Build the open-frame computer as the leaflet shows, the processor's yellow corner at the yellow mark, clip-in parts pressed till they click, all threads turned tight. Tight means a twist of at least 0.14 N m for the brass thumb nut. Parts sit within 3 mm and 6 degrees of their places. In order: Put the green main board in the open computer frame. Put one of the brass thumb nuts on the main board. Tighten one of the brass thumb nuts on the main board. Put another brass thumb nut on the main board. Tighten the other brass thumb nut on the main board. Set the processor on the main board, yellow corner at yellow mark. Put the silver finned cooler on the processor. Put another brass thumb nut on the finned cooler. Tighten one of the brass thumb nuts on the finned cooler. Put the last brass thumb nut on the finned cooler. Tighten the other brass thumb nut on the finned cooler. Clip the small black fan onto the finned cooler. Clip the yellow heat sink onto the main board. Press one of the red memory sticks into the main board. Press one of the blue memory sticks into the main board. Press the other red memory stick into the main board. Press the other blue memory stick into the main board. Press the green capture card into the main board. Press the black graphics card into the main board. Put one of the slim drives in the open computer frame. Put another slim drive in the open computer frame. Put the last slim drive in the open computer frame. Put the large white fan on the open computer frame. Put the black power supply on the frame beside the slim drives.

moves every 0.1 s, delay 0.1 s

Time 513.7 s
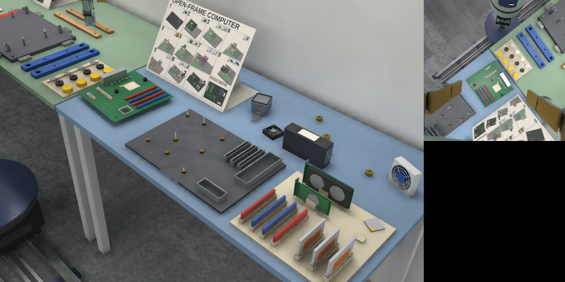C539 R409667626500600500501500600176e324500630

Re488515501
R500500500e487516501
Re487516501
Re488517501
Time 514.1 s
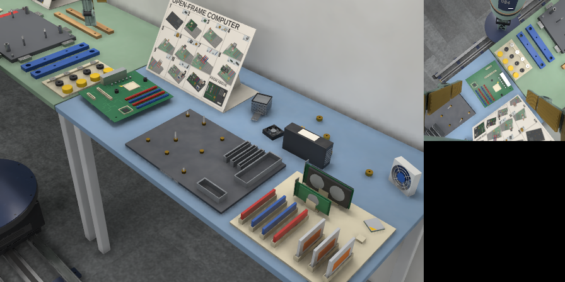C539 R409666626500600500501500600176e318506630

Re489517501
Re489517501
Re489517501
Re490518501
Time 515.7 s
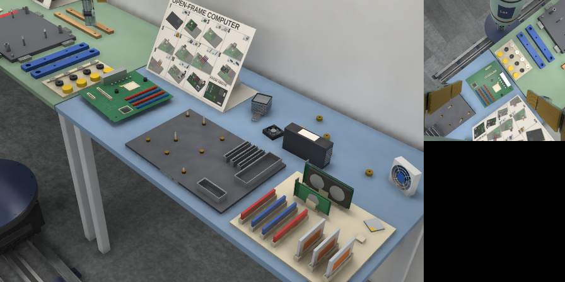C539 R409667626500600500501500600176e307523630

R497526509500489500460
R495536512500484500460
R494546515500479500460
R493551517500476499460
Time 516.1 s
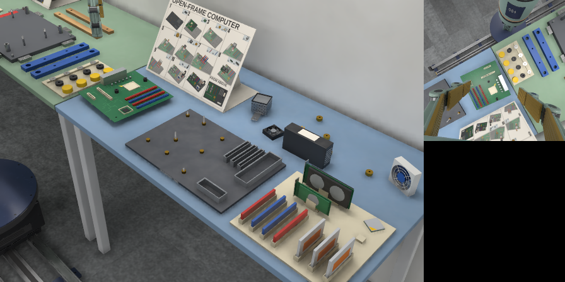C539 R407679630499600500482500598132e311524631

R493554519500475499460
R492553518500476499460
R493548516501478499460
R494542514501481499465
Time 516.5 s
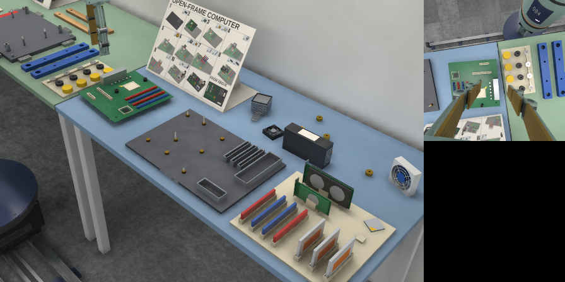C539 R404701637499600499449501586074e323529635

R496529510501487499500
R497518507501492499500
R498507502501496499500
hold
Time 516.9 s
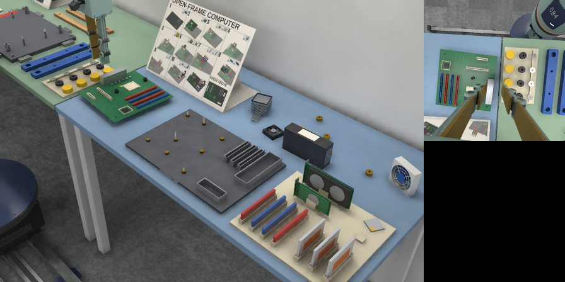C539 R403712641500600499435501576046e332533637

hold
hold
hold
hold
hold
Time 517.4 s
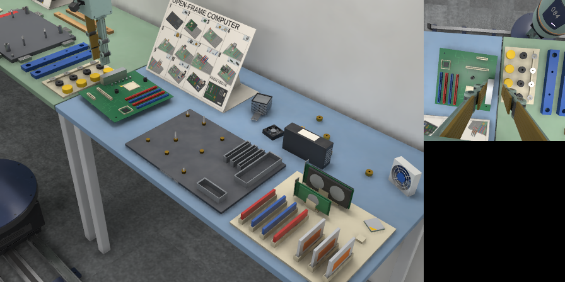C539 R403712641501600500434500575046e332533637

R502503501
R503506501
R506511501
R508514501
R511519502
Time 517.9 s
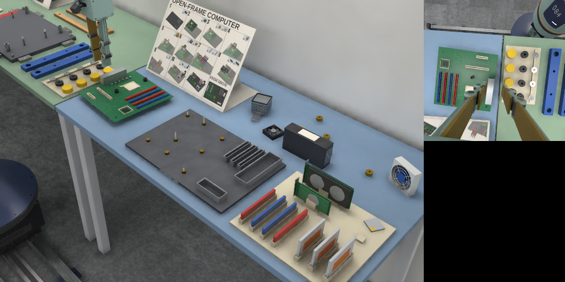C539 R404715641500600500434500575046e335534637

R512522502500500500500
R510524501
R507524501
R503521500
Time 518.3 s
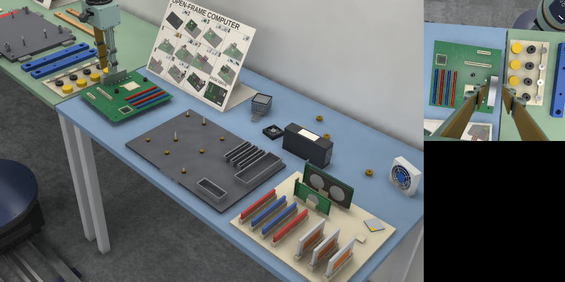C539 R409723642499600500434500575046e344540638

R502517500
R500511500
R500506500
R500502500
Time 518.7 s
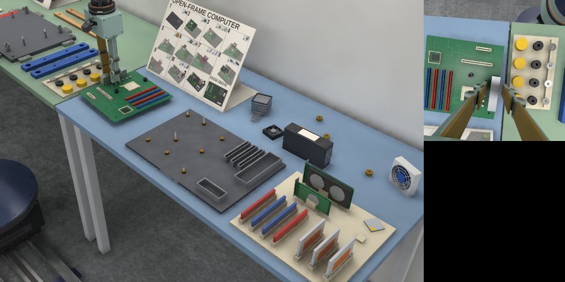C539 R410731642500600500434500575046e351544638

hold
hold
R500500500500500500460
R500500500500500500460
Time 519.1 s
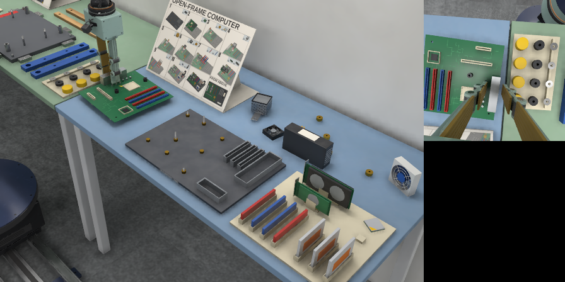C539 R410731642500600500434500575046e351544638

R500500500500500500460
R500500500500500500463
R500500500
hold
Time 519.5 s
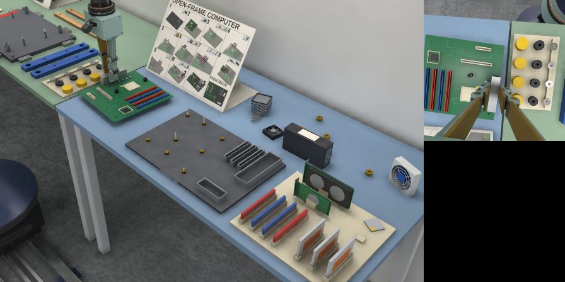C539 R409731642500600500434500575024e351544638

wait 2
R500496500
R500492500
R501485498
R503480496
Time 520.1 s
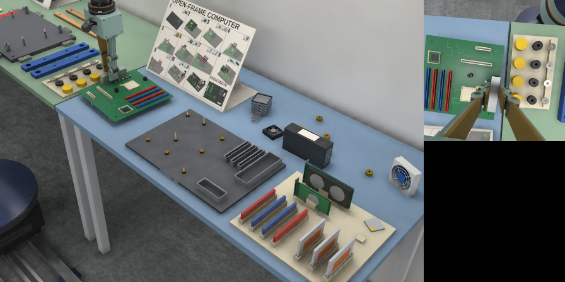C539 R410729642499600501434499575024e349543638

R509477489
R516481480
R525488469499499500500
R531495462
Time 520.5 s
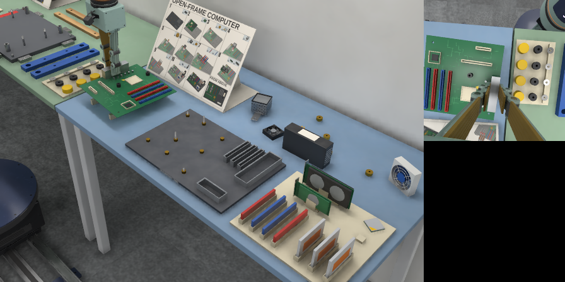C539 R416721634499600501434498575023e347541633

R535499458498499499500
R535500457498499498500
R536500456
R535500456497499497500
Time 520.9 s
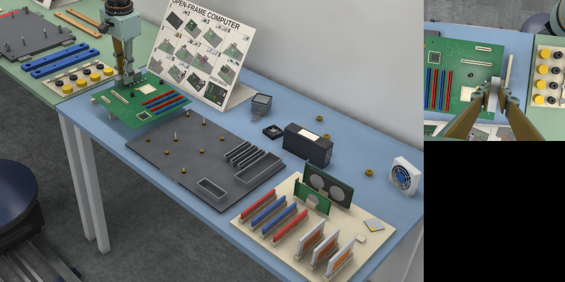C539 R428721619497600502433496574023e353546625

R535499456497499497500
R535500456497499497500
R535500457
R536500457497499498500
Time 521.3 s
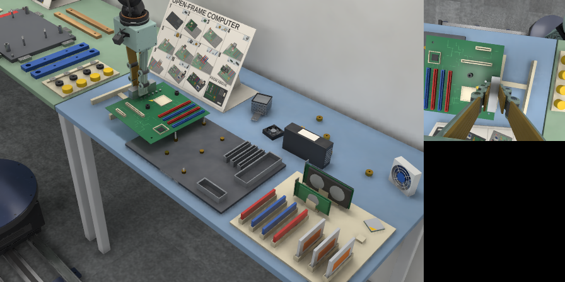C539 R443721601498600502432497573023e361553615

R536499456497499498500
R535500457498498497500
R531501461
R526501468
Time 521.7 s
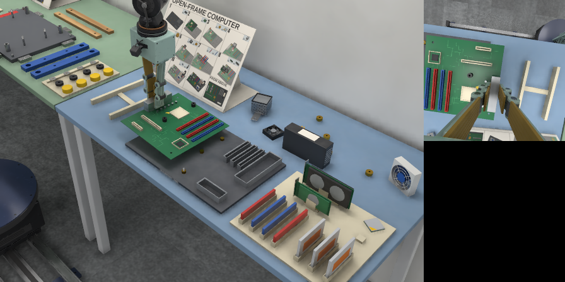C539 R457722583497600502430496571023e369562605

R519500477497500497500
R511500487
R505499495
R502499499
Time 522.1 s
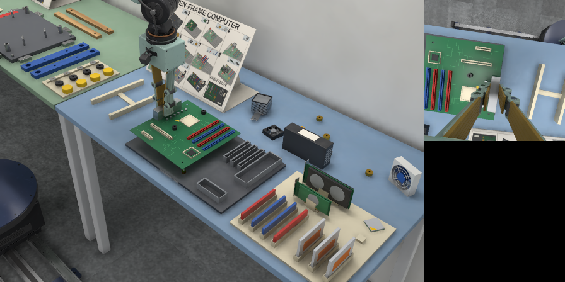C539 R464722575499600502430498571023e374568599

hold
hold
R499498500499500499500
hold
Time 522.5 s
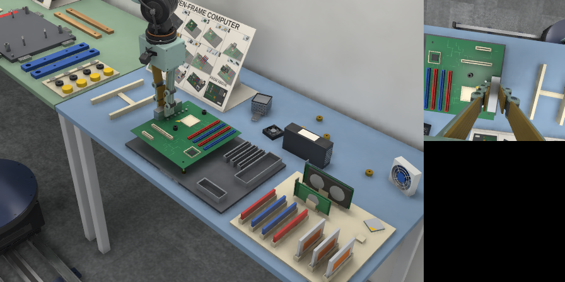C539 R465722575500600501430499571023e374567600

R500498500
hold
hold
R500499500498500499500
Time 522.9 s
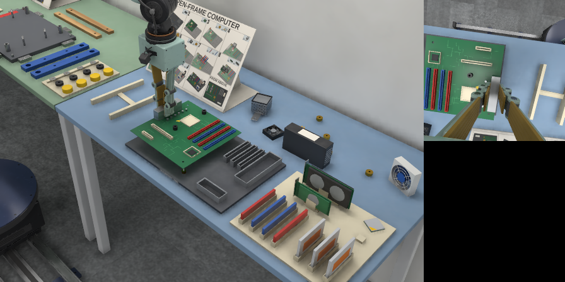C539 R465722575500600501430499571023e373567600

hold
hold
hold
hold
hold
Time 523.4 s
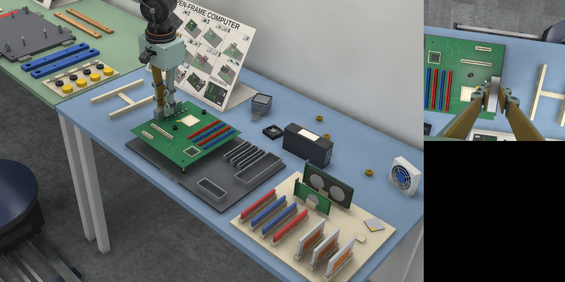C539 R465722575500600500430500571023e373567600

R500500500
R500501501499499498500
R500503501498499498500
R499505500
R499508500
